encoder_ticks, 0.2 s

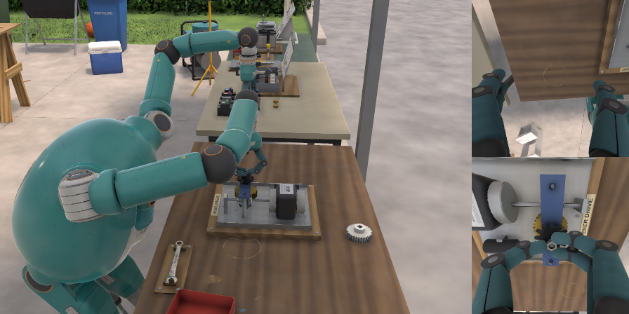R joints 133 16 -66 78 100 -100 -99, 410 158 129, 0 0 -100, -98 -20 0, 4, tips 0 -13 130, 12 9 131, -12 8 132. L joints 72 134 -33 99 -53 99 -85, 349 499 237, 0 0 -100, 0 -100 0, 126, tips 0 75 145, 12 -74 147, -12 -74 147. Torso joints 351. Base. Camera 651 -1141 829, -19 88 -44, 98 21 0
3560,2232,1292,2936,3185,906,919,4,0,-13,130,12,9,131,-12,8,132,2870,3578,1675,3177,1444,3179,1082,126,0,75,145,12,-74,147,-12,-74,147,351,0,0,2048

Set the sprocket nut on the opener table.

3554,2229,1297,2935,3178,902,732,0,0,-8,127,12,5,129,-12,6,129,2870,3577,1673,3180,1444,3177,1082,126,0,75,145,12,-74,147,-12,-74,147,352,0,0,2048
